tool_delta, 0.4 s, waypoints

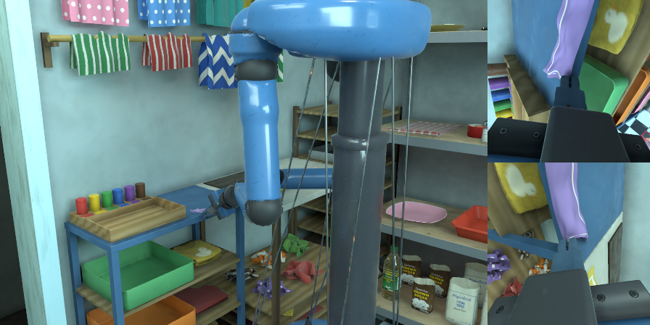R -27 588 1714, -60 57 56, -42 -82 40, 2. L -141 589 1592, -60 57 56, 42 82 -39, 2. Base. Camera 1323, 0 24 97, 100 1 0

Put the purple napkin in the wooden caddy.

R499502500500500500501 L500497501499500500501 B500500500
